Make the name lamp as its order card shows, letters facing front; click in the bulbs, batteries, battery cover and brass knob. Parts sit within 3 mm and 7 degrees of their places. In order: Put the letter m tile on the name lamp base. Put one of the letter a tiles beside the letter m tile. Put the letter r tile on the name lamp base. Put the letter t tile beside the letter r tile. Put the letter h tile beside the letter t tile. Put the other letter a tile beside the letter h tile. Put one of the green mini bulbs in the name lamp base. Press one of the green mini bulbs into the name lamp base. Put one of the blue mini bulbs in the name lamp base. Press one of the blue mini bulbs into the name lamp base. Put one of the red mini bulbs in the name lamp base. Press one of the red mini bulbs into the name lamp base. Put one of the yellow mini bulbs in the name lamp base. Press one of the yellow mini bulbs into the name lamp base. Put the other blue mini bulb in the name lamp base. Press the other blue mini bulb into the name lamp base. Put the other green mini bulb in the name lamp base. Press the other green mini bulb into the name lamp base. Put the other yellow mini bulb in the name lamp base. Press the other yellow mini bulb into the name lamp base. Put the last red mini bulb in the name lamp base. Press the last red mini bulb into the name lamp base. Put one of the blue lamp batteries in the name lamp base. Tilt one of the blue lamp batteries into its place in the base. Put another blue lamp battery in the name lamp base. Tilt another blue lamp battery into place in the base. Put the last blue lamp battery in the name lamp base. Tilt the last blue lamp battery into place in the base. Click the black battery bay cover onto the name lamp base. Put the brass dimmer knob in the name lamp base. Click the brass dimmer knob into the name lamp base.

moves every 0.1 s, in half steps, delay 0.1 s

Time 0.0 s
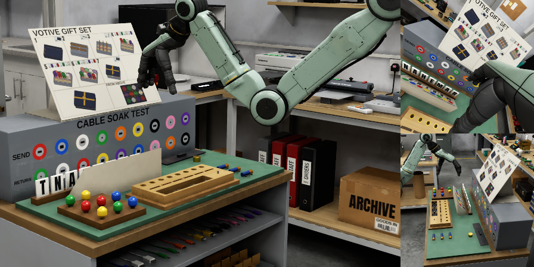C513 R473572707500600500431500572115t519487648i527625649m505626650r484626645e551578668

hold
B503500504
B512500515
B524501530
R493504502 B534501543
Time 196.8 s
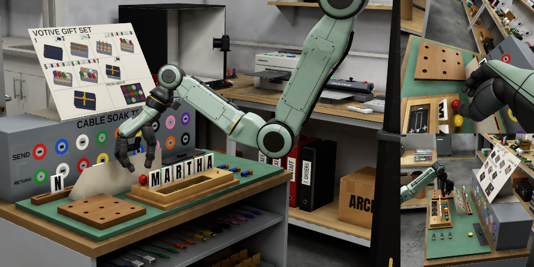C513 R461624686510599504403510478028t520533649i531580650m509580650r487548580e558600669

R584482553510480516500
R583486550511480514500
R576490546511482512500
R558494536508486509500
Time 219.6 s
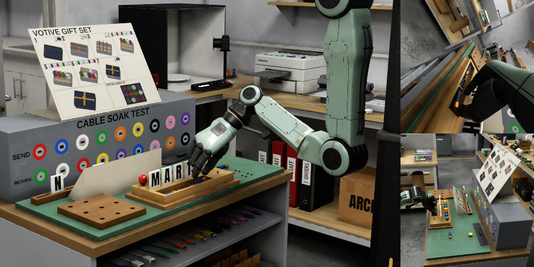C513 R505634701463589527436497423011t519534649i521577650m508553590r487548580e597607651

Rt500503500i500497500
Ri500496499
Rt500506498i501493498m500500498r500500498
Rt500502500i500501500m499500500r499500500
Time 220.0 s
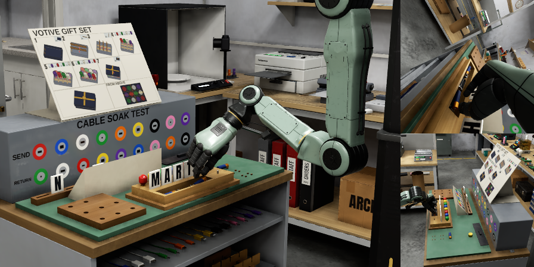C513 R505634701463589527436497423005t519538649i521572650m508553590r487548580e597607651

Rt500502500i500498500m500500499r500500499
R501510498t501505499i501495499m500500497r500500497
R499520498t500499500i500502500m500500501r500500501
R498520499i499504501
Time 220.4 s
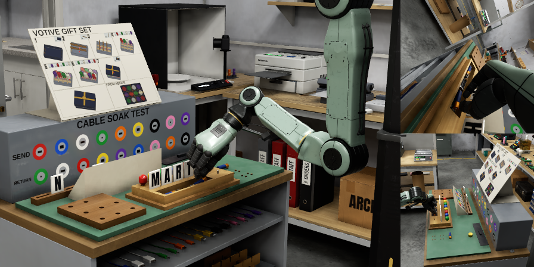C513 R505636701463589527436497423000t519543648i522568649m508553587r486549577e598607651

R500520500t501495501m500500502r500500502
R499524502t503496502
R500526500t504496502i500502501
R502524499t504496502
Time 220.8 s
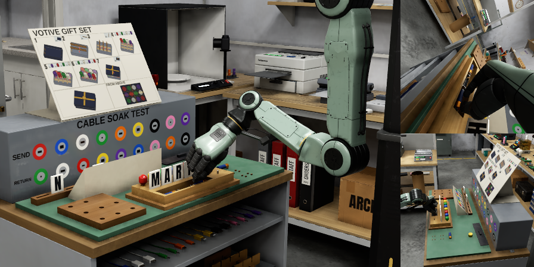C513 R504638701462588528436496424002t518541648i521572650m508553590r486548580e598607650

R503516497i500502500
R504506495t504496501
R506496495
R506488495t504496501i500503501
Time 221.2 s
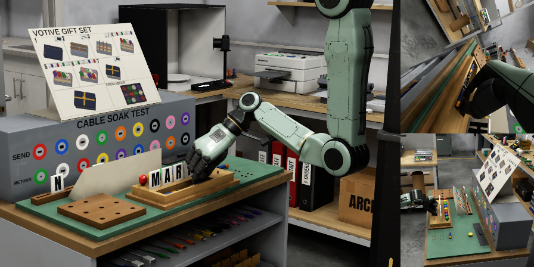C513 R504639701462588528436496424004t519539649i521572650m508553589r486548580e598607650

R506484495
R503488497i500501500
Rt500501500i500499500
Rt498502499
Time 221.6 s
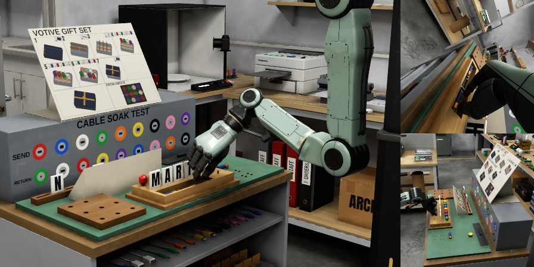C513 R505636700463589527436497423008t522536650i521575650m508553589r486548580e598607650

Rt498503499i500499500
R500496500t498501499i499500500
R501478502t499496500i499504500
R502460507t499492500i499508500
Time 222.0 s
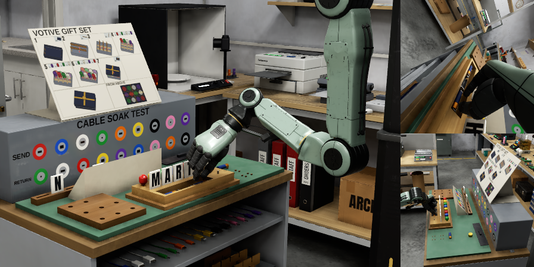C513 R505635701463589527436497423006t520538649i521574650m508553589r486548580e598607650

R505450518499500498500t500490500i499510500
R511448534t500489500i499511500
R517456555497500495500t500489500i499511500
R523466570497502495500t500489500i499511500
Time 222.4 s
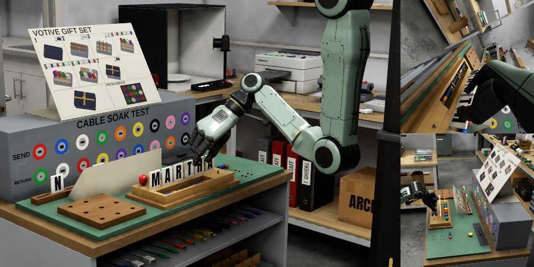C513 R507624706464589527436497423024t519526649i520586651m508553589r486548580e593607655

R527478585497502495500t500490500i500509500
R528488594498502493500
R531498599498500493500
R531504599498500493500
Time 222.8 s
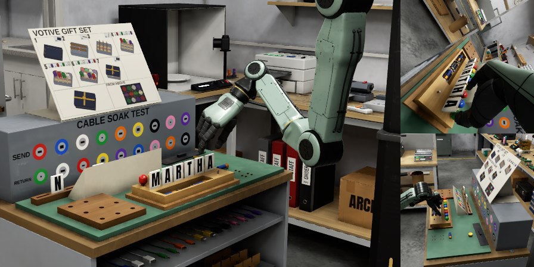C513 R513620725467591525435498424040t519515649i520597651m508553589r486548580e585606669

R531512597498502493500
R531520593498502493500
R527530583500502494500
R522540571500502494500
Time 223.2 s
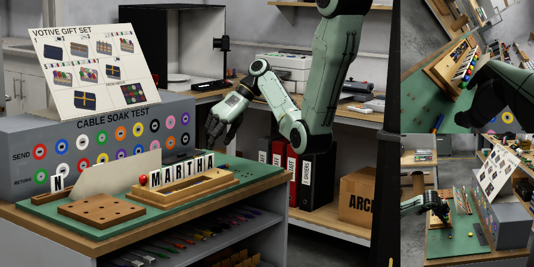C513 R520624746471593523435498424041t519515649i520597651m508553589r486548580e581603684

R516550551
R509556532
R504548516501500498500
R501536504
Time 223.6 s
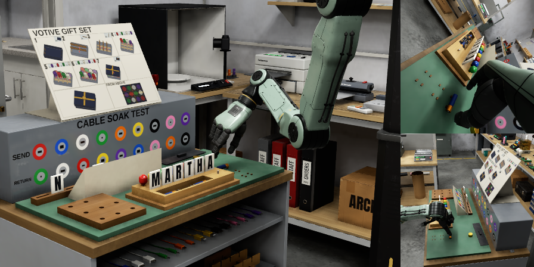C513 R523635757474594522434499425041t519515649i520597651m508553589r486548580e581601691

R501520498
R501506498
hold
hold
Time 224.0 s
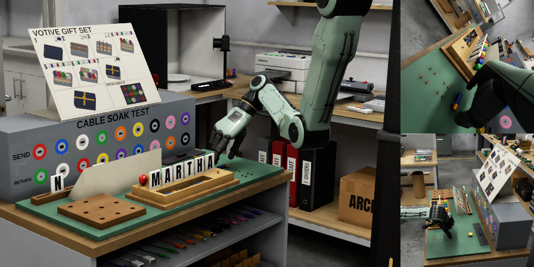C513 R523639757474594522434499425041t519515649i520597651m508553589r486548580e581601691

R500514500
R498526499
R498528499
R498522499
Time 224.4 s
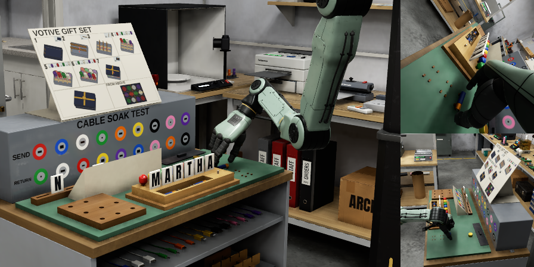C513 R523642757474594522434500425041t519515649i520597651m508553589r486548580e581601690

R501512498
R501504498
hold
hold
Rt501506500i500497500
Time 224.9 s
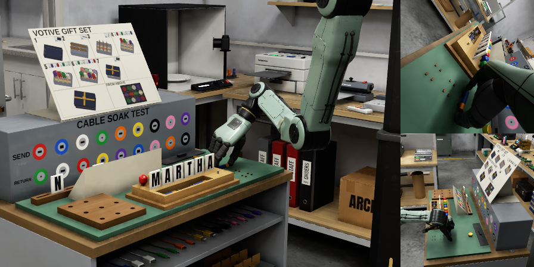C513 R523644757474594522434500425041t519515649i520597650m508553589r486548580e581601690

Rt501507500i500495500
hold
Rt501505500i500494500
Ri500494500
Rt500504500i500493500
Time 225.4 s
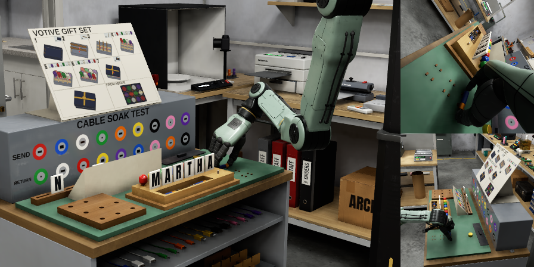C513 R523644757474594522434500425033t519520649i520592651m508553589r486548580e581601690

Rt500504500i500493500
Rt501505500i501492500
Rt501503500i501494499
Rt501507499i501491498m500500498r500500498
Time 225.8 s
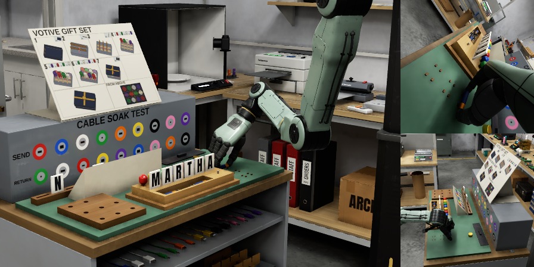C513 R523644756474594522434500425029t519522649i519588651m508552589r486548580e581601690

Rt501512498i501487497m500500496r500500496
Rt501513497i501487497
R500490500m500500496r500500496
R500468500m500500496r500500497
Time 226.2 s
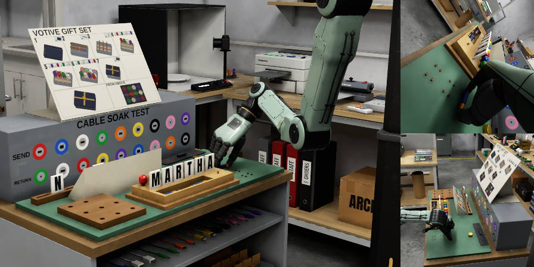C513 R523644757474594522434500425027t519522649i519586650m508553586r486549576e581601690

R495444494t501512499m500500496r500500497
R491428483m500500496r500501497
R486424464
R477432445500500500500t501513498m500500496r500501497
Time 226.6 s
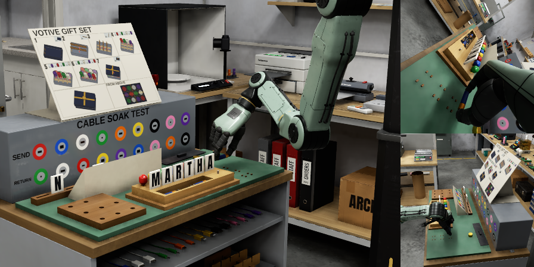C513 R522633755474594523434500425028t519522649i520585650m508553581r486549572e581601690

R469444428
R463460416m500501497r500501497
R461472409
R458480404
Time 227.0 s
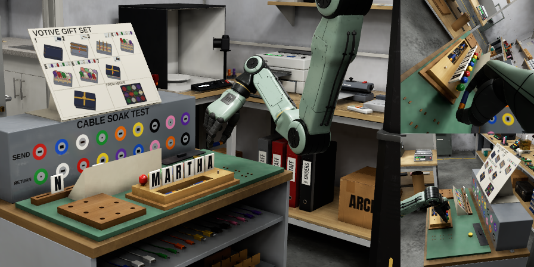C513 R516621740474594523434500425028t519522649i520585650m508553577r486550569e580603683

R459488400
R459496400
R457502401
R457508399498500501500
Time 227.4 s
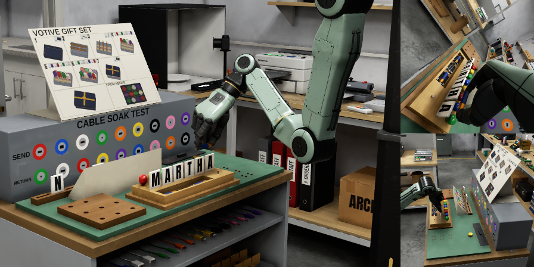C513 R508618721475594523434501425028t519522649i520585650m508554576r486551568e581606672

R460516402
R461528407
R467544421499500502500
R475558443
